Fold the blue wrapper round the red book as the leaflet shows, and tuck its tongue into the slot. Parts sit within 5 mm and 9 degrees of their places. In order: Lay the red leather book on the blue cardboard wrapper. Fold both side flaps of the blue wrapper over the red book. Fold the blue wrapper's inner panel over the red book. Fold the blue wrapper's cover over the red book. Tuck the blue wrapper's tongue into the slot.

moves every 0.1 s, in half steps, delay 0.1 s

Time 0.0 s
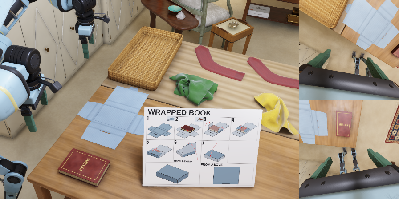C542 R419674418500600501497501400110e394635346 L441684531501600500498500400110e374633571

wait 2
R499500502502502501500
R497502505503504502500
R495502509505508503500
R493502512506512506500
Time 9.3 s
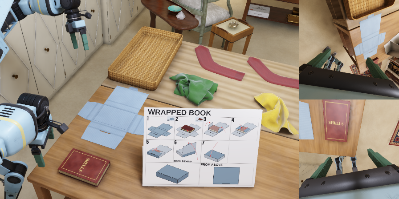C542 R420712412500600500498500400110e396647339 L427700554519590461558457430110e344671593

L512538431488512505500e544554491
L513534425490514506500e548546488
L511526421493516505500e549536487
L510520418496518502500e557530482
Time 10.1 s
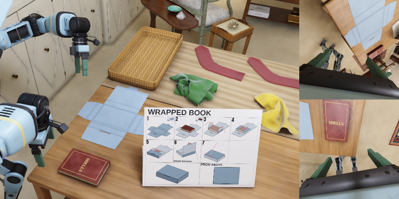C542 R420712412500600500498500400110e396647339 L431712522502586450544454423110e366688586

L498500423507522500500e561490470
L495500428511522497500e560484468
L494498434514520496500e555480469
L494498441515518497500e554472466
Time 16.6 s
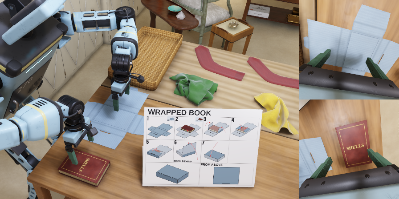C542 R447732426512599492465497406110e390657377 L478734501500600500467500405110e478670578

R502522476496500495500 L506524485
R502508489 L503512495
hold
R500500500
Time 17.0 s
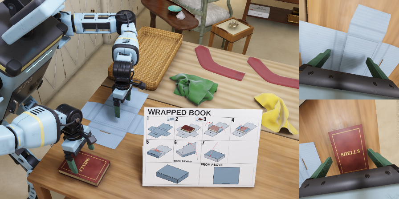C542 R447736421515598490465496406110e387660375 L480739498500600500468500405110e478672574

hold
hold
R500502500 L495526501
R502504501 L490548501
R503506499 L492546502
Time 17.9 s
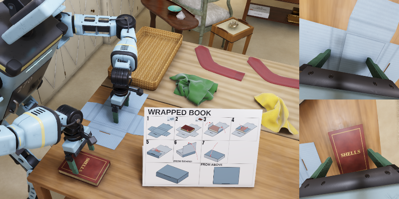C542 R447737422515598490465496406110e387660375 L477747497500600499468499405110e478678573

L491506472
R501504498 L491506472e501498466
R503504499 L490506473
R503504499 L494502483
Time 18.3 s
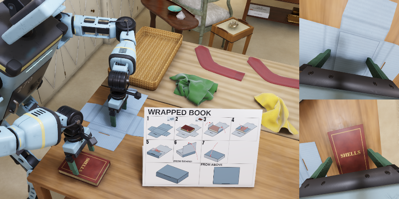C542 R448738421515598490466496406110e387661375 L475747491500600499468499405109e479678567

R502504501 L498494492
R500504500 L506474497
R500506500 L511454497
R500514500 L510462499
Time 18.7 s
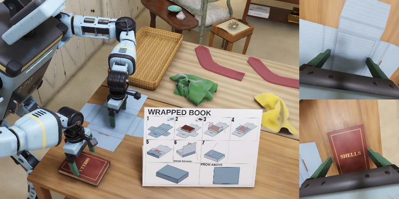C542 R448739421515598490466496406110e388661375 L475744489500600499468499405110e479677565

R500520500 L505482499
R500516500
hold
hold
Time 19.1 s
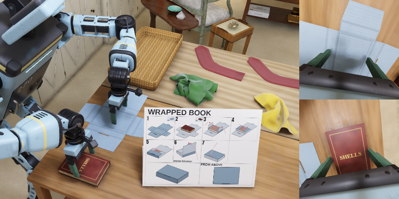C542 R448742421515598490466495406110e388663375 L476740489500600499468499405110e479674565

R500500500 L499508502
R499498497 L498514503
R499496495 L497518505
R498498492 L497518505
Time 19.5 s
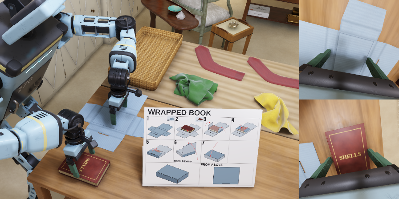C542 R448742421514598490466495406110e388663375 L476742489500600500468500405110e479675565

R498498492 L497518505
R497500494 L497516505
R499502495503500499500 L498514503
R500504496505498499500 L499512502
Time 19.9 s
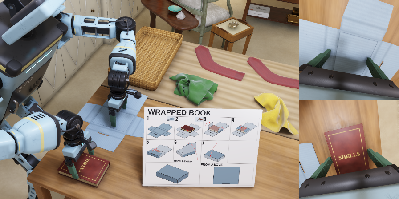C542 R447741419515598491466496406110e386663374 L475746490500600500468500405110e479677566

R500506496 L500510500
R499508497503500499500 L500508500
R499512497
R499516497
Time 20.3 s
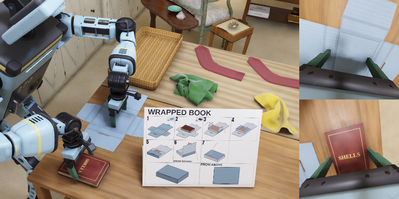C542 R447742419516599494466500406110e384664373 L475747491500600499468499405110e479678566

R499514497
hold
hold
hold
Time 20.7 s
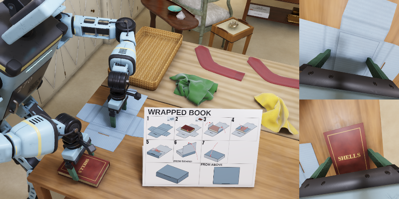C542 R447743419516598494466500406110e384665373 L475747491500600499468499405110e479678566

R498512499 L499502495
R498514499500500500490 L498502492e500492484
L498502492e501492491
hold
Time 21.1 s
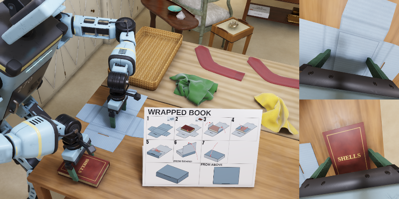C542 R447744419516598494466500406110e384665373 L475747490500600499468499405110e479678565

hold
L501502498
R499498497 L500502493
R498486499e496488500 L496502486
R502472501e497480501 L494502483
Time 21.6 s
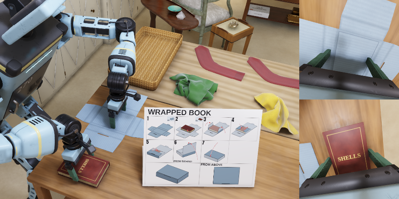C542 R447744419516598494466500406110e384665373 L475747489500600499468499405110e479677564

R503462506e497480501 L493502484
R504464509e501482505 L495502485
R503476511 L495502488
R502484508 L495502493
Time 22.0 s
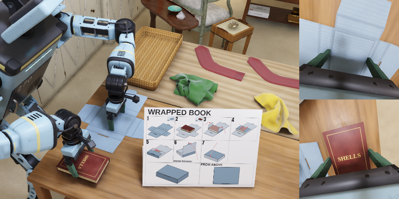C542 R447738420516598494466500406110e384661373 L474747485500600499468499405109e479678561

R505488503
hold
hold
hold
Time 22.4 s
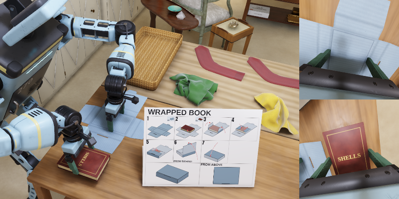C542 R448736421516599494466500406110e385661373 L473747484500600499468499405110e479678560

R501498503 L500502493
R502496508 L496502486
R504496514 L494502483
R506496517 L492502482
R508496518 L493502484
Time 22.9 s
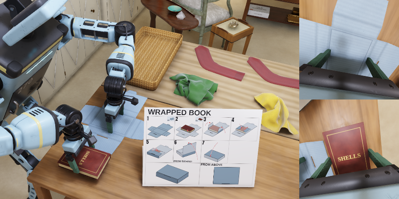C542 R448735422516598494466500406110e386660374 L472747482500600499468499405110e478679557

R507496520 L495502485
R508496523 L496498491
R510496527 L499490497
R512496532 L502476504
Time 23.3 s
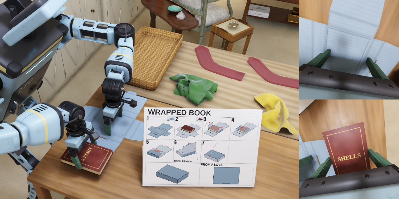C542 R450735427516598494466500406110e390660376 L471747479500600499468499405110e478679554

R512496539500498500500 L506466513
R515498550e544492532 L523470529499500497500
R518498561e550490538 L539476545496500495500
R523498573e556492546 L551476557492502493500
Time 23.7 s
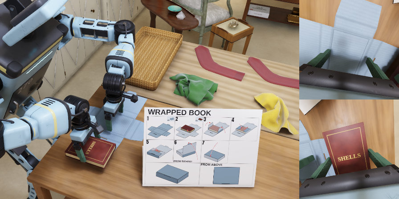C542 R453735435516599494467500406110e398659381 L473742482501600499468500405110e479676558

R525498581e562496556 L558472563492502493500
R524500583e560496560 L559472566491500495500
R523500585 L557472565491500495500
R525502586 L556476562492500493500e487484575
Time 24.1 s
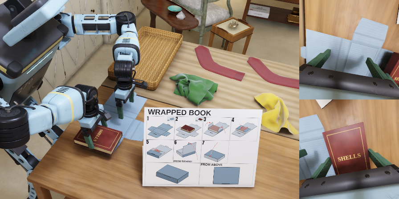C542 R459735452516599494466500406110e411658393 L485736495505600493467495406110e478673575

R526506587 L554482559492500493500
R526512587 L548488553492500493500
R526518584e543514573 L544494548494500494500
R520516569e533512563 L535496539496500495500
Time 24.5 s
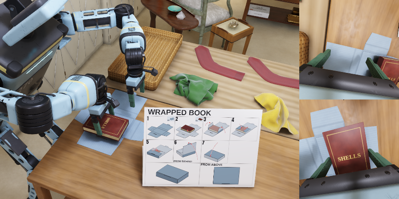C542 R464737471516599494466500406110e423660408 L497732508510599487467491406110e476671590

R515510550e523510548 L525496528498500496500
R509506528e512506528 L513498517
R502502513
R501498503 L502500501
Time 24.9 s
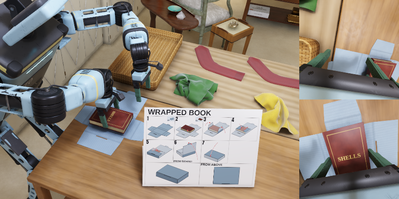C542 R468740483516598494467500406110e428663419 L503731514513598485466490406110e473672596

hold
hold
hold
R500504500500502500500
R503510499500504500500
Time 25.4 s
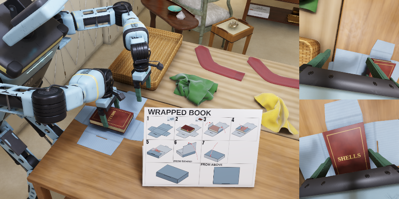C542 R468740483516598494467500406110e428663420 L503731515513598485466490406110e473672596

R503512499
R502510501
R499506502
R500506500500500500510
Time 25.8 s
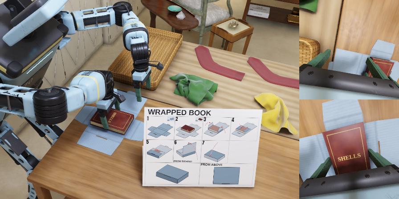C542 R469743483516598494465500406110e429664420 L503731515513598485466490406110e473672596

R500504500
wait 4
R500498500
R500496500
R500494500
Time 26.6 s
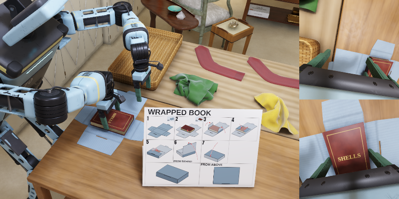C542 R469743483516598494465500406110e429665420 L503731515513598485466490406110e473672596

R500492500
R500490500
R500490500
R500490500
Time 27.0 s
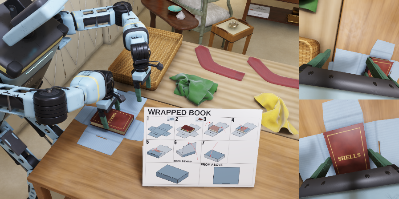C542 R469742483516599494465500406110e429665420 L503731515513598485466490406110e473672596

R500492500
R500492500
R500494500
hold
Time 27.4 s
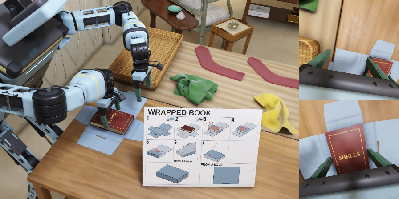C542 R469740483516598494465500406110e429664420 L503731515513598485466490406110e473672596

hold
R477488508501500503500 L500506479499500497500
R451478518501500505500 L503512455500500493500
R429482524504500509500e497484501 L503514439500500488500
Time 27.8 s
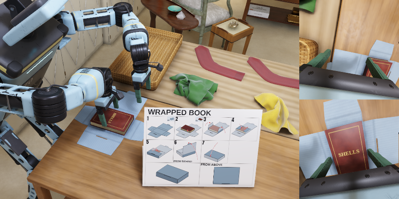C542 R465738485515599494465500406110e429663420 L503732512514598484466490406110e474672595

R413494526504500514500e499490502 L503516430500500488500
R407498530505500515500e500494504 L504518429501500487500
R409502531506500517500 L505520427501500487500
R422508527506500517500 L504520421499500486500e511508425
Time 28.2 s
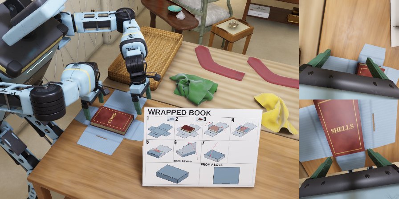C542 R447737491506600498465500406110e428660420 L504736497523596485466494406110e477673582

R436514523504500516500 L505518415497500485500e506504421
R448522519506500517500 L504524412500500484500e502510416
R456524516507500516500 L503522414500500484500e498514411
R465520512506500513500 L503516426501500487500e493512427
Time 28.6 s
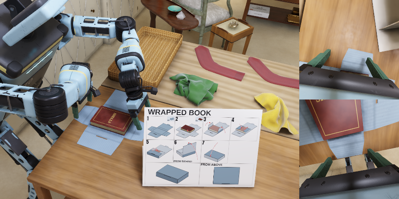C542 R434741496493600502465500406110e429664421 L505740478533593485465497406110e479675564

R473514510503500511500 L503512446499500490500e493510443
R484508507 L501508470
R494504503501500503500 L500504488499502497500
L502500497
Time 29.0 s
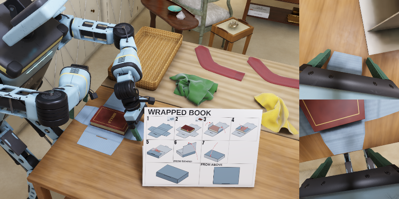C542 R429743498487599504465500406110e430668421 L505743468539591485465499406110e478678552

hold
hold
hold
R506514501 L502512501500498500500
R511526502 L502526504
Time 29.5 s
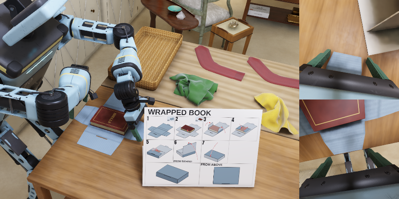C542 R429743498487599505465500406110e430668421 L505743468539591484465499407110e477678551

R506528501 L502528504500498500500
R502520501 L499520502
R502510501 L497512501
hold
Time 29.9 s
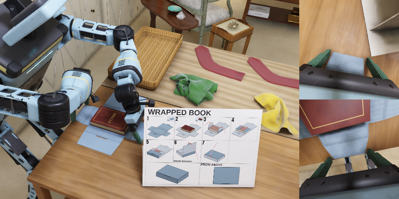C542 R430748498487599504465500406110e430671422 L506747468540590485466499406110e477680551

R501510498
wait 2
R501506498 L498508499
R501504498502500501497 L498504499501500503497
hold
R501504498500500500497 L498504499499500502497
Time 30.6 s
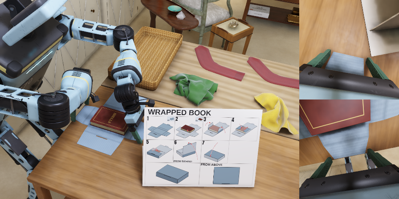C542 R430748498487599505465500406108e430671422 L506747468540590484466499406107e477680551

hold
R502504501500500500497 L498504499499500502497
hold
R501504498500500500497 L498504499499500502497
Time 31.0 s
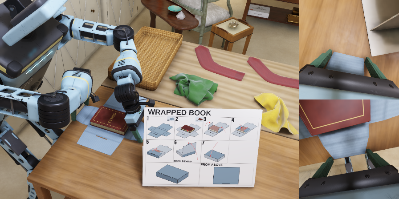C542 R430748498487599504465500406102e430671422 L506747469540591485466499406102e477680552

hold
R501502498 L498502499
R501498498 L498498499
R501494498 L498494499
R501490498 L498490499
